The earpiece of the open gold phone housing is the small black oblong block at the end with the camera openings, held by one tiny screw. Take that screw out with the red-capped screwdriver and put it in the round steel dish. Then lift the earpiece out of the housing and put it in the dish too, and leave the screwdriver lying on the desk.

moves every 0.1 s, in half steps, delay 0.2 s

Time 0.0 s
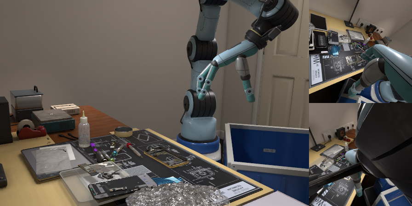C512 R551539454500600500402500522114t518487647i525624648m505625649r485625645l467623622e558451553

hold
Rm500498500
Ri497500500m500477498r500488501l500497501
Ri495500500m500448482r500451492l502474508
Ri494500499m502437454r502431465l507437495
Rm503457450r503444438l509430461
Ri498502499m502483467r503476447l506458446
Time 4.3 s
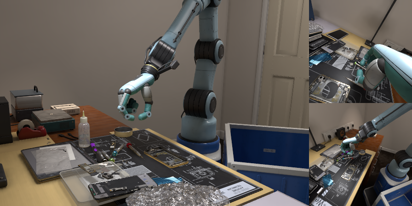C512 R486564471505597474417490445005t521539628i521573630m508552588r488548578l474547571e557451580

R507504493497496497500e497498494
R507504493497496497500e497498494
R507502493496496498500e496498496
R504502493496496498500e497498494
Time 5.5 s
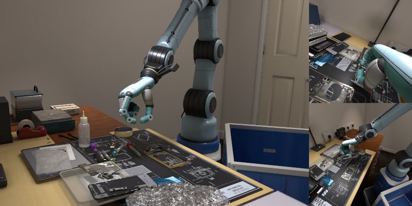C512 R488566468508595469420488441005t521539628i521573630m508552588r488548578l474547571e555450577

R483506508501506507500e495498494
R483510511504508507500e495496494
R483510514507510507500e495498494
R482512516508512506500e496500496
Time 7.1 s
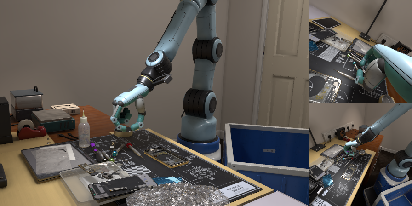C512 R479575480499599483413491451005t521539628i521573630m508552588r488548578l474547571e552450573

R502510511507502496500
R503508509
R503506509504500499500
R503504506
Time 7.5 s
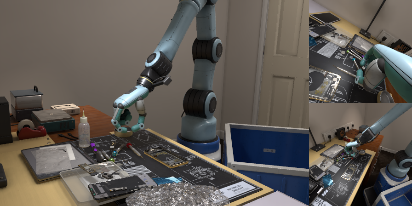C512 R480577482501599488412495452005t521539628i521573630m508552588r488548578l474547571e552449573

hold
hold
R500526500
R500550500
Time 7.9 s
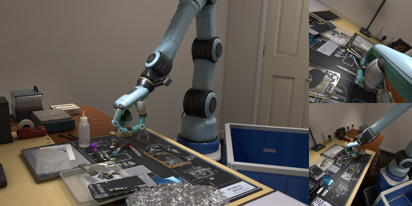C512 R480578483502599489412496452005t521539628i521573630m508552588r488548578l474547571e552449573

R501570501501500499500e484542480
R500568503e489548485
R500548503e493536493
hold
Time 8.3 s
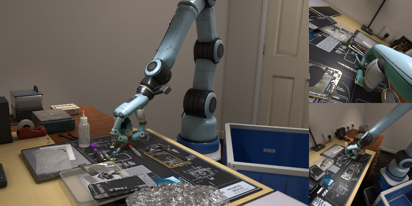C512 R480586483502599490412497452005t521539628i521573630m508552588r488548578l474547571e549452570

hold
hold
hold
hold
R500502500
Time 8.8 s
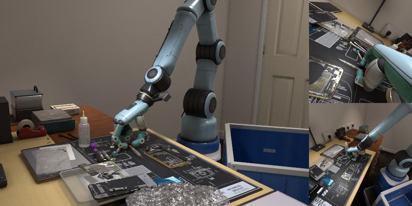C512 R480591484502599490412497452005t521539628i521573630m508552588r488548578l474547571e549457569

R500506500
R500508500
R501508501
R500500500
hold
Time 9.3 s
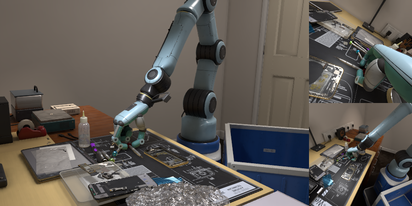C512 R480592484502599490412497452005t521539628i521573630m508552588r488548578l474547571e548458568

hold
hold
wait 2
Rt500502500i500499500
Rt500506500i501495500
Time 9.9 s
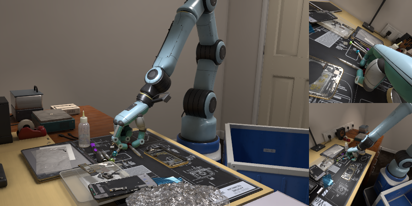C512 R480592484502599490412497452005t521539628i521573630m508552588r488548578l474547571e549458569

R501502501
Ri500495500
Rt500502500i500495500
Rt500502500i500495500
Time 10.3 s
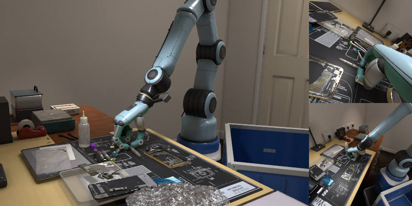C512 R480592484502599490412497452000t521544628i522568630m508552588r488548578l474547571e549458569

Rt500503500i500498500
R500502500t500501499i500498498
R500504500t501502498i501496497m500500497r500500497l501500497
Rm500500496
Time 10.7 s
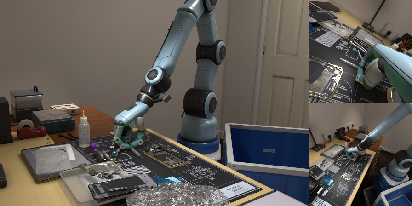C512 R480592484502599490412497452000t521545628i522566631m508551588r488548578l474547571e549458569

Rt501503499m500500496r500500496l501500497
Rt500504499m500500496r500500497l500500497
Rm500500496r500500497
Rm500500497r500501497l500501497
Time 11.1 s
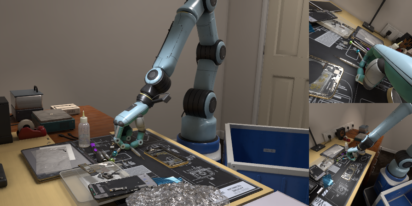C512 R480592484502599490412497452000t521545627i522565629m508552584r488548574l475547568e549458569

Rm500501497
hold
R500500500r499501499l500501499
R500494500
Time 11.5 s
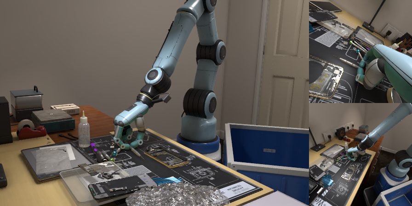C512 R480592484502599490412497452000t521545627i522565629m508552579r489548571l475548564e549458569

R500488500
R501482499
R501478499t501504498i501495498m500500498r500501498l501500499
R500468500l500501498
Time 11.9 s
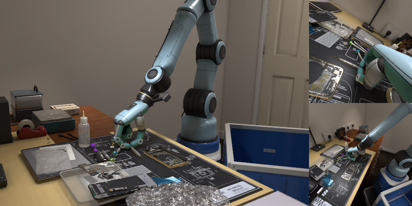C512 R480591484502599490412497452000t521545628i522565630m508553579r488549570l474549564e549457569

R500458500m500501497r500501498l500501498
R499462499
R500478500t500505498r500501498l500500499
hold
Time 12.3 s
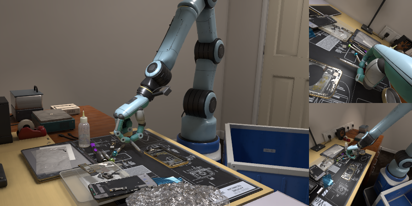C512 R480585484502599489412497452000t521545628i523565630m508553576r488550568l474550562e550453570

hold
hold
R515512486
R528524474
R529530476
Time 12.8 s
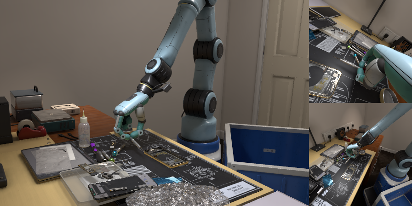C512 R480583484502599490412497452000t521545628i522565630m508554575r488551567l473550561e550451570

R516526488
R506522497
R500522500
R500516500
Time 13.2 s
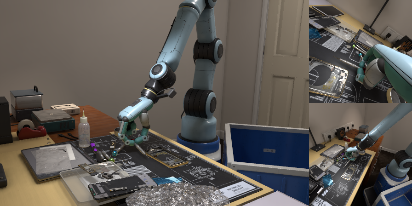C512 R484588480502599490412497452000t521545628i522565630m508554575r488551567l473550561e549454568

hold
hold
hold
hold
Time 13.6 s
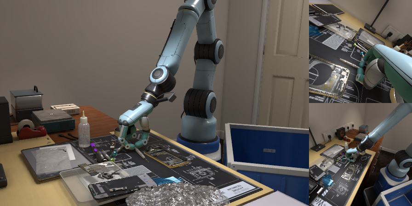C512 R484590480502599490412497452000t521545628i522565630m508554575r488551567l473550561e548456567

R500502500
hold
R500504500
R500504500
R500506500
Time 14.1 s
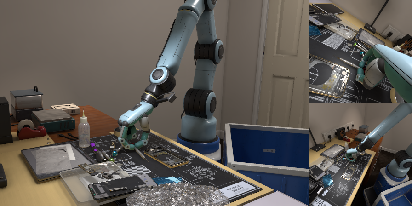C512 R484591480502599490412497452000t521545628i522565630m508554575r488551567l473550561e548456567

R500506500
R500506500
R500506500
R500500500
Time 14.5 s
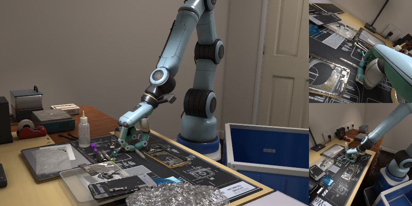C512 R484592480502599490412497452000t521546628i522565630m508554575r488551567l473550561e548457567

hold
hold
hold
hold
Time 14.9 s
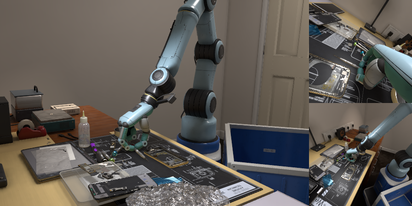C512 R484592480502599490412497452000t521546628i523565630m508554575r488551567l473550561e548457567

hold
R501498501t500503499i500497499
Rt500501500i500499500
Rt500499500i500501500
hold
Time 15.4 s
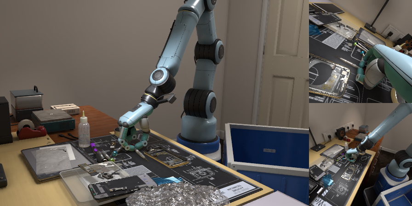C512 R484591480502599490412497452000t521545628i522565630m508554575r488551567l473550561e548457567

Rt500499500i500501500
Rt500498500i500502500
Rt500495500i500504500
Rt500495500i499507500m500499505r500498503l500500503
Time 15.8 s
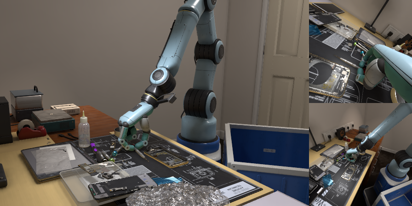C512 R484591480502599490412497452000t521544628i522566630m508554575r488551567l473550561e548457567

Rm500498508r500498507l501498506
Rm500498509r500498507l501499504
Ri500500499m500500507r500500503l501498505
R500500500500502500500r500500502
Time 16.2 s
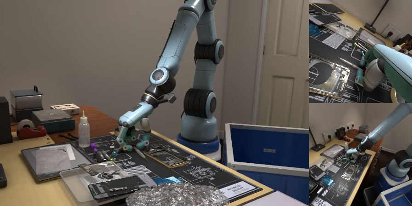C512 R484591480502599490412497452005t521539628i521573630m508552582r488549572l474548565e548457567

R500502500500504500500m500500503r500500502l501498503
R500506500500508500500r500500502l500500502
R500508500r500500502l500500502
R500508500r500500503
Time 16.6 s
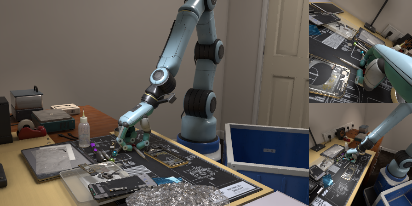C512 R484592480502599490412497453005t521539628i522573629m508552588r488548575l475546569e548457567

R500506500l501500501
R500508500
R500510500
R500500500
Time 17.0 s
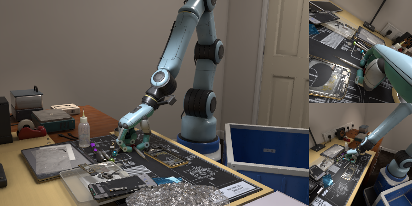C512 R484593480502599489411497455005t521539628i522573629m508551588r488548578l475546571e548457566

hold
hold
Rt500500501
hold
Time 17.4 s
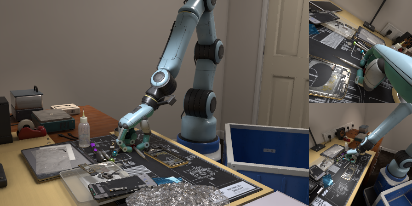C512 R484593480502599490411497455005t521539628i522573629m508551588r488548578l475546571e548457566

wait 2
Rt500504500i500496500
R500502500
Rt500504500i500496500
Rt500503500i501495500
hold
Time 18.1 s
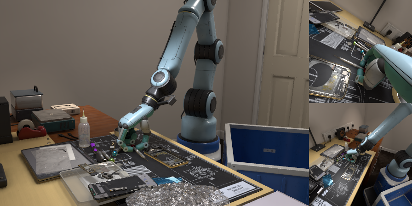C512 R484593480502599490411497455000t521543628i522569629m508551588r488548578l475546571e548457566

R500502500t500498500i499500500
Rt500501499i500499499m500500499r500500499l500500499
R500504500t501503498i501497498m500500496r500500496l500500497
Ri501496498l501500497
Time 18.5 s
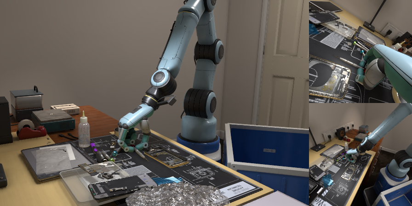C512 R484593480502599490411497455000t521543627i522567630m508551588r488548578l475546571e548457566

Rt500504499m500500496r500500497l501501497
Rm500500496r500500497l501501497
Rm500500496r500500497l501501497
Rm500500496r500500497l500500497
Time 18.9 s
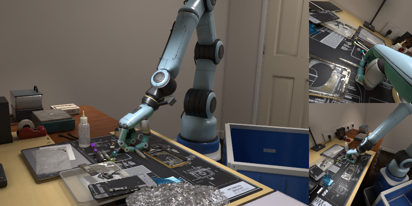C512 R484593480502599490411497455000t521544627i522566629m508552583r488548574l475547567e548457566

Ri500496499m500500496r500501497l500500497
hold
R500500500m500501497r499501497l500501497
R500496500
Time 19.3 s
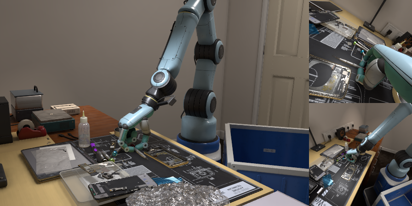C512 R484593480502599490411497455000t521544627i522566629m508552578r489549570l475548563e548457566

R500490500
R500482500t501505498i501496498m500501499r500502499l500501499
R500476500
R500468500
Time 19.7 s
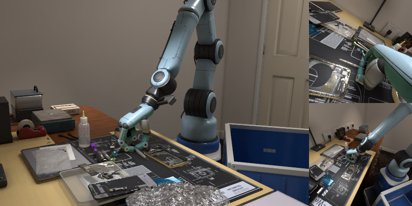C512 R484592480502599490411497455000t520544627i522565629m508553576r488549568l474549561e548457566

R500458500
R500462500
hold
hold
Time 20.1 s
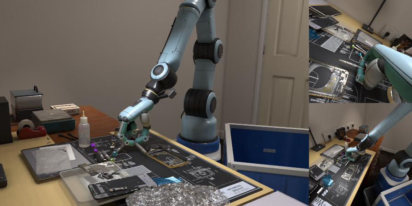C512 R484586480502599489411497455000t521545627i522566630m508553575r488551567l474549561e549454568

hold
hold
R497486497510496510500
R493472496520492522500
R492466491527488529500
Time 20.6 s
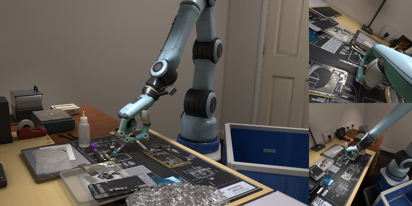C512 R484585480502599490411497455000t521545627i522566630m508553575r488551567l474549561e549452569

R493466490530488532500
R493468487530486532500
R495466486530486532500
R498466486531488531500
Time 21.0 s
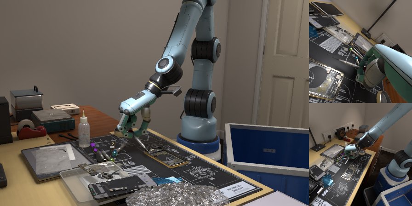C512 R482580480487599503414491449000t521545627i522566630m508553575r488551567l474549561e550451568

R501468483531488531500
R503472483530488532500
R505474482530486532500
R506474480530486532500
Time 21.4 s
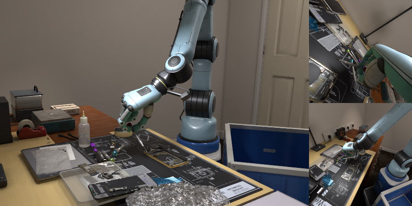C512 R481573478468593519421485441000t521545627i522566630m508553575r488551567l474549561e549451564

R509476481530488532500
R511480479530488532500
R512482478530488532500
R512484475531486531500
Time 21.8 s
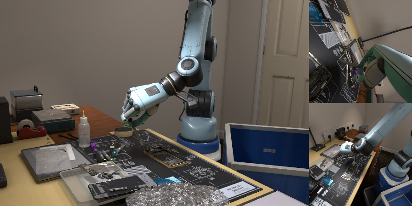C512 R481568475449580532430482431000t521545627i522566630m508553575r488551567l474549561e549451558

R515486475531486531500
R518488478530488532500
R518492478530488532500
R519494477530488532500
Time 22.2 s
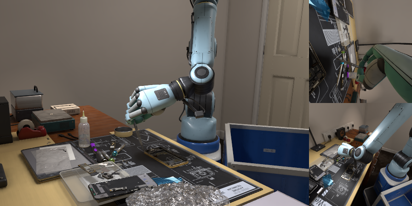C512 R482564472432562540439483423000t521545627i522566630m508553575r488551567l474549561e549453549

R519498477530486532500
R522500477530486532500
R519502479529488531500
R513502485520492522500
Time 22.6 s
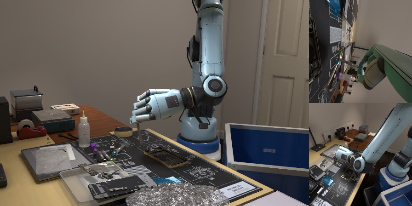C512 R485562468419539544448487416000t521545627i522566630m508553575r488551567l474549561e551456539

hold
hold
hold
hold
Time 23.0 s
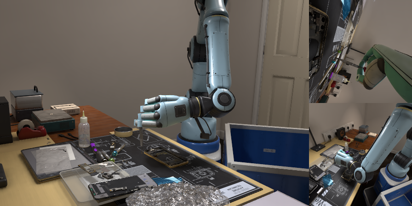C512 R487561465412521543455491411000t521545627i522566630m508553575r488551567l474549561e552459531

R526500492
R552498482
R573498473
R576498470
R576498470
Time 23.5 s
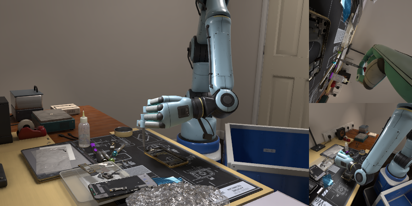C512 R491562464412521543455491411000t521545627i522566630m508553575r488551567l474549561e554459530

R576498470
R576498470
R573500473
R550500481
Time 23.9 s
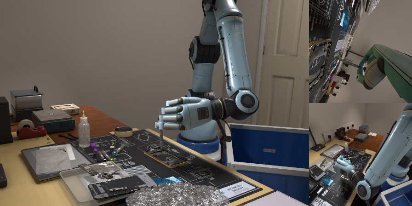C512 R504561458412521543455491411000t521545627i522566630m508553575r488551567l474549561e559461527

Rt502504499r500500499
hold
hold
hold
